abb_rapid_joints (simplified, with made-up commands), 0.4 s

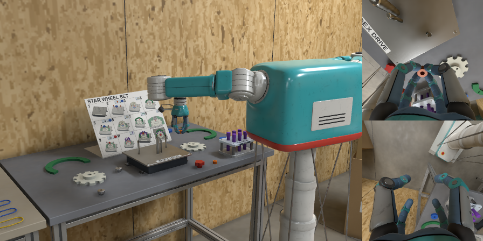R joints 69 76 -67 134 90 -85 1, 331 -272 1044, 0 0 -100, 30 95 0, 66, tips 0 -40 123, 39 0 123, 0 39 123, -39 0 123. L joints 65 62 -68 96 -95 83 74, 478 306 983, -1 0 -100, 89 45 0, 13, tips 0 13 122, 13 0 122, 0 -14 122, -14 0 122. Torso joints 535. Base. Camera -1097 1068 1494, 87 -42 -25, -44 -90 0
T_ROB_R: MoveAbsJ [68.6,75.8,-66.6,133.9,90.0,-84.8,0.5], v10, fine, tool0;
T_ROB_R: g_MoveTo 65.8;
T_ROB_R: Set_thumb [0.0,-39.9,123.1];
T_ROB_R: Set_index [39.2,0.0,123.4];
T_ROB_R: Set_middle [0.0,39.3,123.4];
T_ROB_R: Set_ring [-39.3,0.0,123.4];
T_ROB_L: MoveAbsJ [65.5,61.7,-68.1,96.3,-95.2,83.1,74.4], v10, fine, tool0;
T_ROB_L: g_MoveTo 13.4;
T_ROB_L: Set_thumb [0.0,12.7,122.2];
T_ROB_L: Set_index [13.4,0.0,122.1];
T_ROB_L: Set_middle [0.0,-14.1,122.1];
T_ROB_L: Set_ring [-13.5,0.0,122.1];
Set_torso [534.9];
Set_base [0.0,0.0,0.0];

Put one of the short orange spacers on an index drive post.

T_ROB_R: g_MoveTo 66.0;
T_ROB_R: Set_thumb [0.0,-40.6,123.3];
T_ROB_R: Set_index [39.6,0.0,123.4];
T_ROB_R: Set_middle [0.0,39.6,123.4];
T_ROB_R: Set_ring [-39.6,0.0,123.4];
T_ROB_L: MoveAbsJ [66.6,64.7,-65.8,86.8,-92.3,85.6,87.7], v200, fine, tool0;
T_ROB_L: g_MoveTo 0.5;
T_ROB_L: Set_thumb [0.0,1.7,116.2];
T_ROB_L: Set_index [-2.6,0.0,113.1];
T_ROB_L: Set_middle [0.0,2.8,113.0];
T_ROB_L: Set_ring [3.5,0.0,112.3];
